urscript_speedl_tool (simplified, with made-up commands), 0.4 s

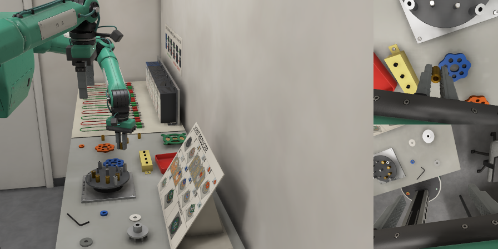R -268 333 1112, 0 100 0, 6 0 -100, 110. L -260 731 1599, -1 100 1, -95 -1 30, 15. Base. Camera 843, 0 37 93, 100 -1 0

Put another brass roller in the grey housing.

right: speedl(in_tool([0.000, 0.003, 0.001, 0.00, 0.00, 0.00]), a=5)
right: rq_move(0)
left: speedl(in_tool([0.237, -0.105, 0.004, -0.01, 0.02, 0.02]), a=5)
left: rq_move(255)
set_base([0.000, 0.000, 0.000])
